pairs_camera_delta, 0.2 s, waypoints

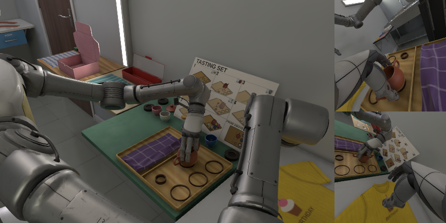R 253 134 702, 2 85 53, 8 -53 84, 65, tips 12 11 134, 26 91 135, 7 92 135, -11 43 71. L 74 152 980, -5 94 33, 20 -31 93, 84, tips 10 1 134, 26 -99 136, 6 -100 135, -11 -46 62. Base. Camera 698, -2 -85 -52

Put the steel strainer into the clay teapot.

R: thumb thumb_x=+0 thumb_y=+0 thumb_z=+0 index index_x=+0 index_y=+0 index_z=+0 ring ring_x=+0 ring_y=+0 ring_z=+0 | L: position x=+0 y=-1 z=-1 grip=+1 thumb thumb_x=+0 thumb_y=-1 thumb_z=+0 index index_x=+0 index_y=-2 index_z=+0 middle middle_x=+0 middle_y=-3 middle_z=+0 ring ring_x=+0 ring_y=+1 ring_z=+7 | base forward=+0 left=+0 turn_left=+0.0
